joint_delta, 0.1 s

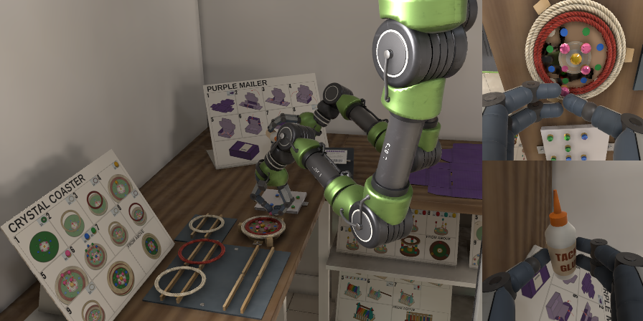R joints 37 2 108 31 -88 -57, 579 -382 932, 90 38 -21, 18 12 98, 26, tips 0 -22 145, 12 21 146, -12 22 146. L joints -41 6 103 -23 -77 -145, 467 -54 828, 0 0 -100, 100 -6 0, 0, tips 0 9 129, 12 -10 131, -12 -6 130. Torso joints 598. Base. Camera -30 1235 1546, 38 -84 -38, -92 -39 -5

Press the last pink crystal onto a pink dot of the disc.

R500500500500500500485t500508498i500495499m500492498 L517482505507517489500t500497498i500505498m500500500 B500500500
